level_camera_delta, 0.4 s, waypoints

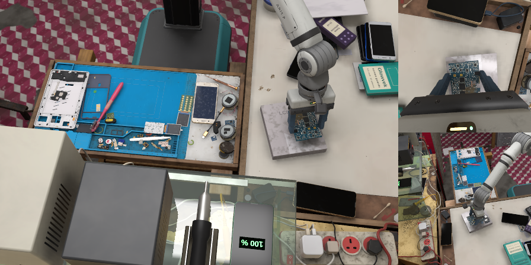R 257 1044 570, 4 96 -27, -99 0 -15, 71. Camera 1115, -3 88 47, 100 3 0

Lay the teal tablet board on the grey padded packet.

R506502499499499499497
